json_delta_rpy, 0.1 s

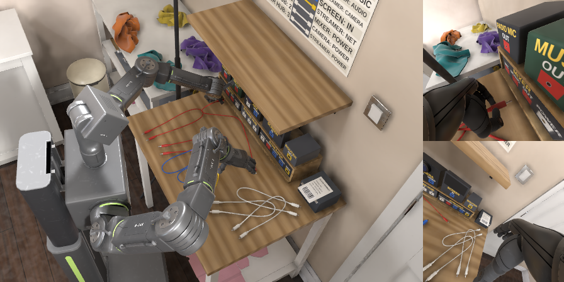R 470 -63 339, 0 0 -100, 100 0 0, 81, tips 13 -10 103, 18 89 104, 3 90 105, -11 90 102, -24 88 86. L 575 499 46, 40 -7 -91, 32 -92 21, 1, tips 15 -28 90, 16 -47 91, 5 -38 53, -9 -36 47, -18 -35 43. Base. Camera 186 -745 1395, 17 60 -78, 97 -23 4

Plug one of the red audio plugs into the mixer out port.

{"left": {"position": {"x": 4.3, "y": 0.7, "z": -3.3}, "rotation": {"roll": 0.0, "pitch": 0.0, "yaw": 0.3}, "grip": 0.00, "index": {"index_x": 1.0, "index_y": 1.0, "index_z": -1.0}}}
